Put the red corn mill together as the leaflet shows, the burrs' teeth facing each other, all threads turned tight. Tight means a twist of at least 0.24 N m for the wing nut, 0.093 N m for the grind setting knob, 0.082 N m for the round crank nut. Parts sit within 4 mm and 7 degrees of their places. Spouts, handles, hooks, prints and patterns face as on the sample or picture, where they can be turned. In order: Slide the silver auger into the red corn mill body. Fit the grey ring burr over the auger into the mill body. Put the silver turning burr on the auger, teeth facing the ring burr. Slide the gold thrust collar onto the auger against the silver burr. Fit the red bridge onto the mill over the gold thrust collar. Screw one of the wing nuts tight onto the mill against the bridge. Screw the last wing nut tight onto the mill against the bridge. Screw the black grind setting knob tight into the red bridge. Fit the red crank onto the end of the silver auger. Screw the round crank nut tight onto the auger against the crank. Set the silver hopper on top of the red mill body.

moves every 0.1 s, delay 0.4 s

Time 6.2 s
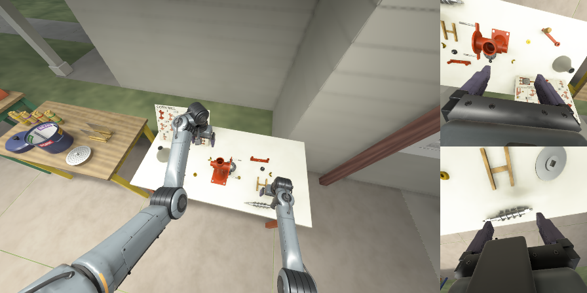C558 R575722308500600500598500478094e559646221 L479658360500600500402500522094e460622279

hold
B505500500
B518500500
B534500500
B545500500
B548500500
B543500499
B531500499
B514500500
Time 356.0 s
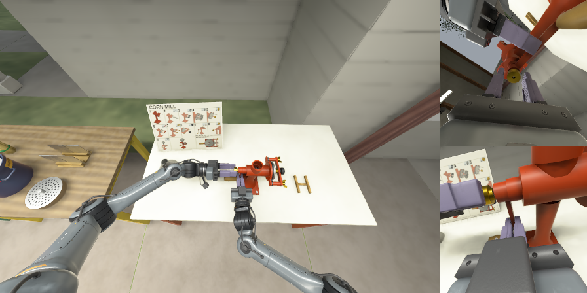C558 R524679317501520598600499499007e585647211 L518662317600500499500556583040e399632263

L501500500450500500500
L501500500451500500500
L501500500457501501500
L501499500467501501500
L500500501482500500500
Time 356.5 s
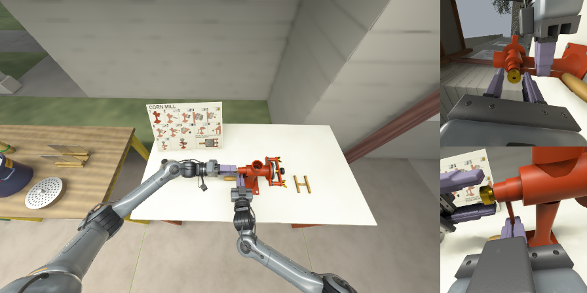C558 R524679317501520598600499499007e585647211 L518661317600500500500600501040e403638258

hold
hold
hold
L501499500500500500460
hold
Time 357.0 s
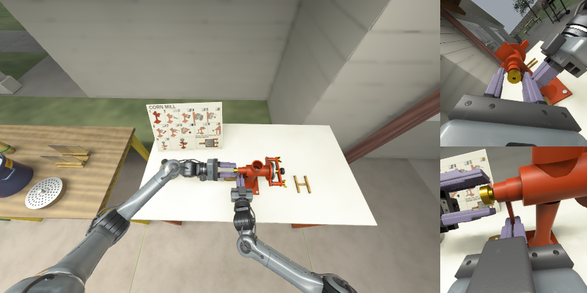C558 R524679317501520598600499499007e585647211 L518662317600500499500583444040e408641256

hold
hold
hold
hold
hold
hold
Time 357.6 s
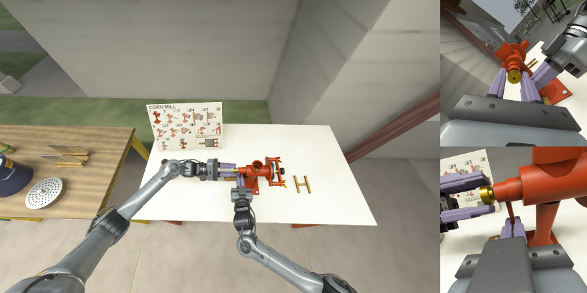C558 R524679317501520598600499499007e585647211 L518662317600500499500583444027e408641256

L500500500508500500500
L500500500521500500500
L501500500534500499500
L501500500545500499500
L501500501551500500500e487489509
L501499501553499500500
L501499501554499500500
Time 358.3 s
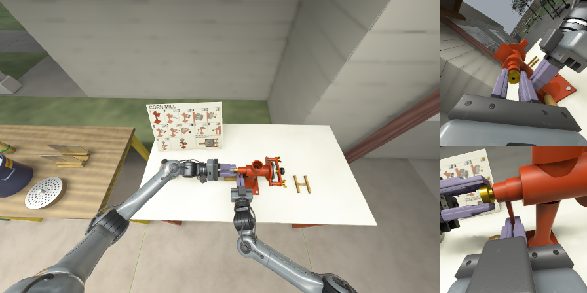C558 R524679317501520598600499499007e585647211 L518662317600500499500590457025e407641256

L501499501554499500500
L501500501554499499500
L501500501554499499500
L501499501554499499500
L501499501554499499500e492487509
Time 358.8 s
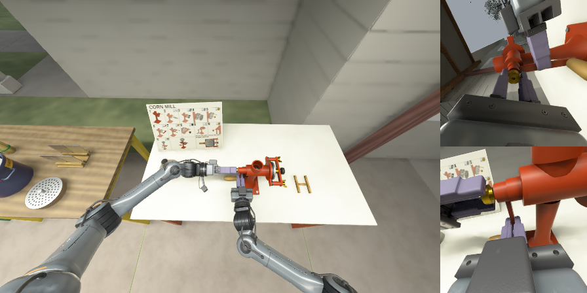C558 R524679317501520598600500499007e585647211 L518661317600500499501588547025e401635260

L501499501553499499500
L501499501553499499500
L501499501553499499500
L501499501554499498500
L501499501554499498500
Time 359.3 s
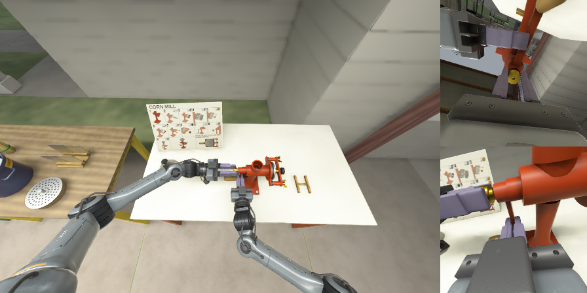C558 R524679317501520598600499499007e585647211 L518662317600500498502505600025e398629266

L501499501554499498500
L501499500553499498500
L501499500553499498500
L501499500554499498500
L501500500554500497500e502490510
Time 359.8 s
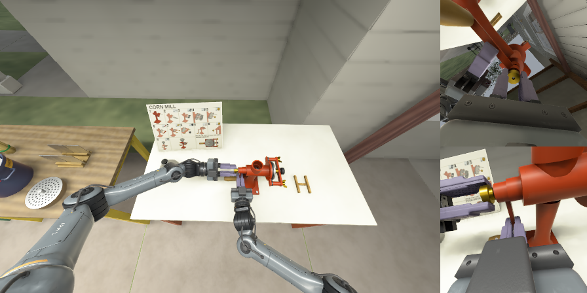C558 R524679317501520598600499499007e585647211 L518662317600501498502418557025e396623271

L501500500553500498500
L501500500553500498500
L501500500553500498500
L501500500554500498500
L501500500554500498500
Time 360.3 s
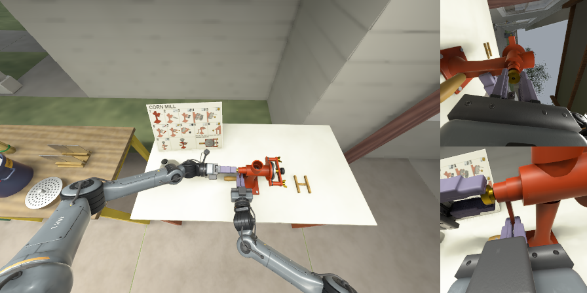C558 R524679317501520598600499499007e585647211 L518662317600501499500409459025e396618275

L501500500553500499500
L501500500553500499500
L501500500554500499500
L501500500549500499500
L501500501540500499500e508492508
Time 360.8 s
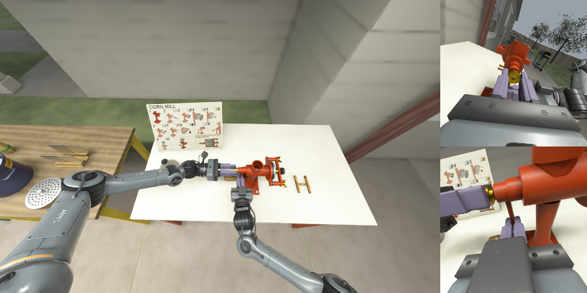C558 R524679317501520598600499499007e585647211 L518661317600500499499487401025e397613280

L501500501527500500500
L501500501512500500500
hold
hold
L501500501500500500515
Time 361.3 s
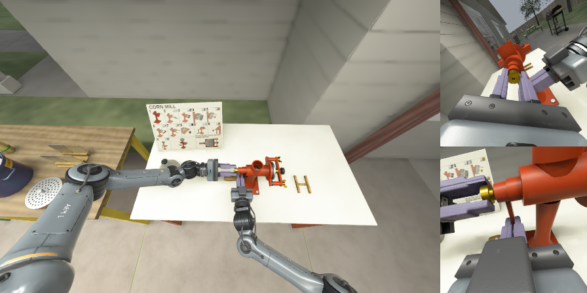C558 R524679317501520598600499499007e585647211 L518661317600500499500571430025e401608284

hold
L500500501
hold
hold
hold
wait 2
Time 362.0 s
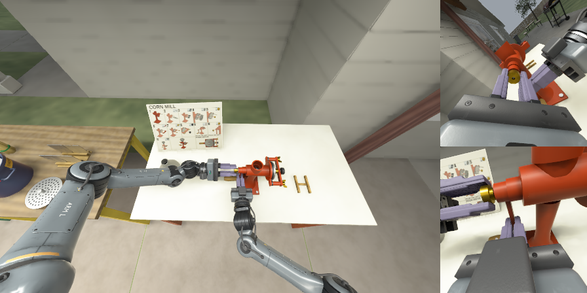C558 R524679317501520598600499499007e585647211 L518662317600500499500578438029e401608285

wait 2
L501500499497500500500
L501500500487500500500
L501500500474500500500
L500500500462500501500
L500500500453500501500
L500499500450500501500
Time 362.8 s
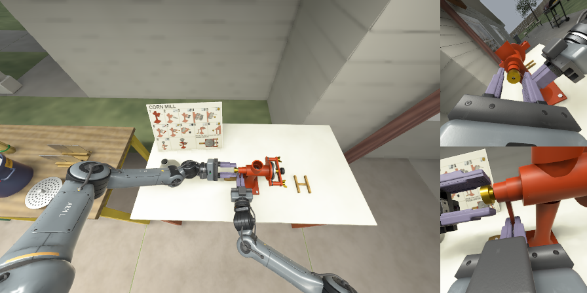C558 R524679317501520598600499499007e585647211 L518662317600500499499576435040e401608285

L501500500449500501500
L501500500449500501500
L500500500449500501500
L500500500449500501500
L501500500449500501500
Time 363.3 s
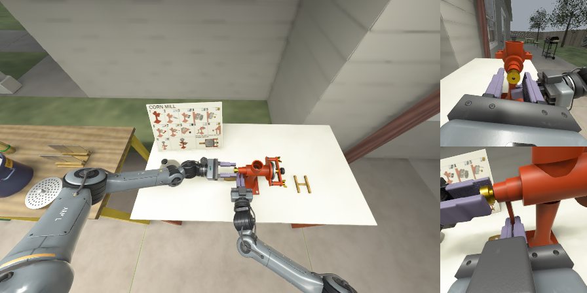C558 R524679317501520598600499499007e585647211 L518661317600500499499505400040e398612281

L501500500449500501500e498507494
L500500500450500501500
L500500501450500501500
L501499500449500500500
L501500500449500500500
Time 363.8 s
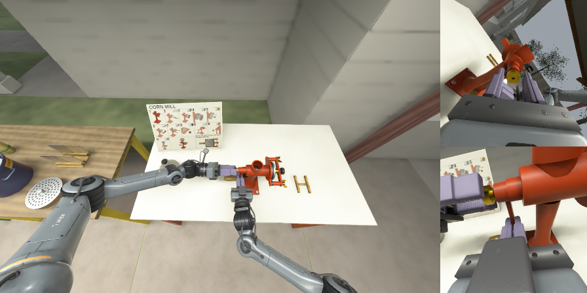C558 R524679317501520598600499499007e585647211 L518662317600500499499421439040e396617276

L501500500449500501500
L501500500449500501500
L501500500449500501500
L501500500449500501500
L501499500449500501500e502507494
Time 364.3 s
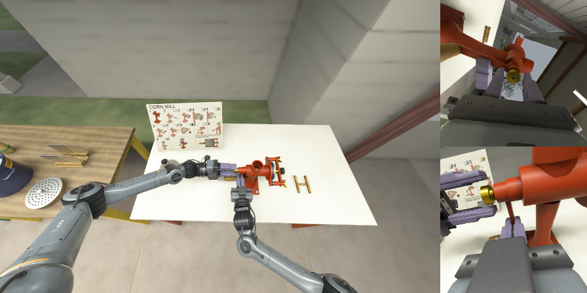C558 R524679317501520598600499499007e585647211 L518661317600499499500405531040e396622272

L500500500449500501500
L500500501450500500500
L501500500449500500500
L501499500449501501500
L500500500449501501500
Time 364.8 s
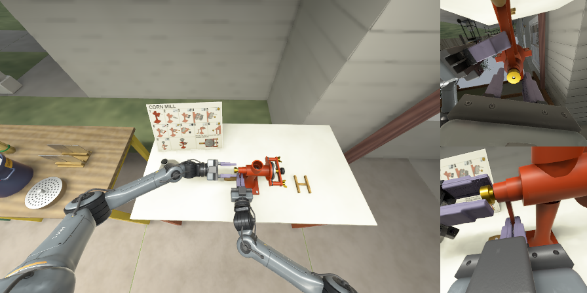C558 R524679317501520598600499499007e585647211 L518661317600500500500472596040e396627267

L501500500449500501500
L501500500449500501500
L501500500449500500500
L500500501449500500500e508508493
L501500500449500501500
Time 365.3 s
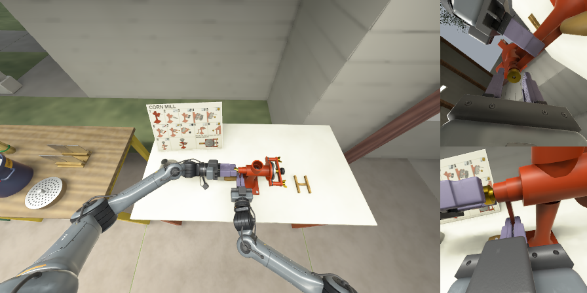C558 R524679317501520598600499499007e585647211 L518661317600500499501563578040e399633263

L501500500449500501500
L501500500451500500500
L500500500458500500500
L500500501468500501500
L501500500482501500500
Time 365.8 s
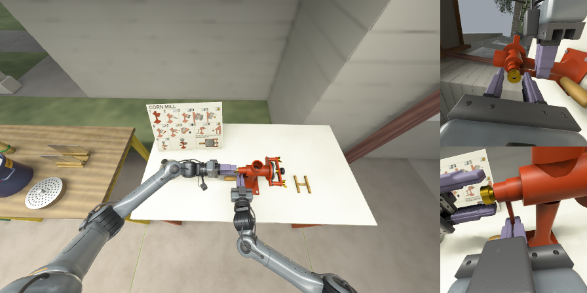C558 R524679317501520598600499499007e585647211 L518662317600500500500600492040e404638258

L501500500494500500500
hold
hold
L501500500501500500460
hold
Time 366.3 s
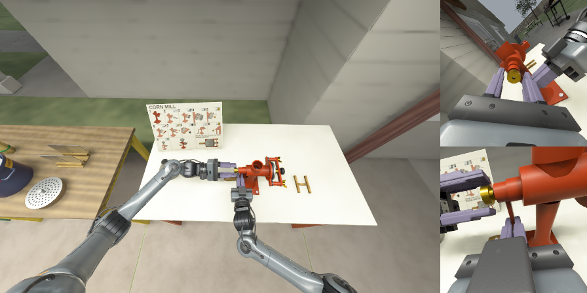C558 R524679317501520598600499499007e585647211 L518662317600500499500578438040e409642255

hold
hold
hold
hold
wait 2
L500499501502500500500
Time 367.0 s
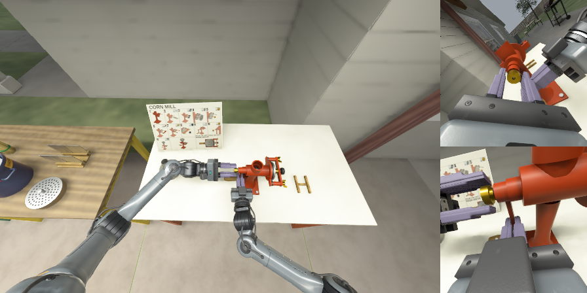C558 R524679317501520598600499499007e585647211 L518662317600500500500578438027e409642255

L500499501513500500500
L500499501527500499500
L500499500540500499500e489491508
L500499500549500499500
L500499500553500499500
L501500500553500499500
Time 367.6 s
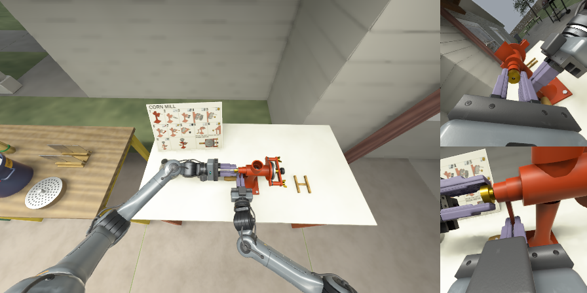C558 R524679317501520598600499499007e585647211 L518662317600500499500586449025e408641255

L501500501553500499500
L501500501553500499500
L501499501553499499500
L501499500554499500500
L501499501554499499500
